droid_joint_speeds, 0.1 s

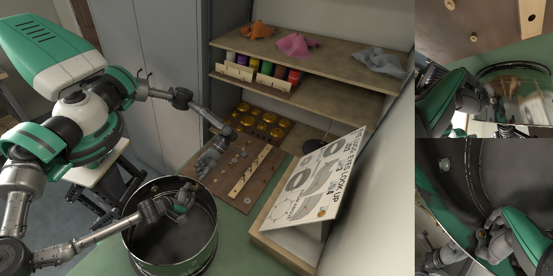R joints 77 62 -93 115 106 -29 130, 455 -38 113, 18 98 0, 19 -4 -98, 10, tips 17 29 107, 18 65 107, 7 43 74, -10 40 66, -21 40 59. L joints 64 35 -66 77 123 -84 125, 466 7 113, -19 -98 -1, 40 -8 91, 0, tips 15 -38 124, 16 -53 125, 7 -45 63, -10 -43 56, -22 -41 51. Torso joints 346. Base. Camera 656 -499 833, -22 70 -68, 95 30 0

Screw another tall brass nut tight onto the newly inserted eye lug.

[0.23, 0.07, -0.48, 0.23, -1.59, 0.69, 0.71, 0.90, 0.000, 0.000, 0.000, 0.000, 0.000, 0.000, 0.000, 0.000, 0.000, 0.000, 0.000, 0.000, 0.006, -0.005, 0.012, 0.15, -0.57, -0.14, -1.11, 0.60, -0.93, 0.90, 1.00, 0.000, 0.000, 0.000, 0.000, 0.000, 0.000, 0.000, 0.000, 0.000, 0.000, 0.000, 0.000, 0.000, 0.000, 0.000, -0.003, 0.000, 0.000, 0.00]
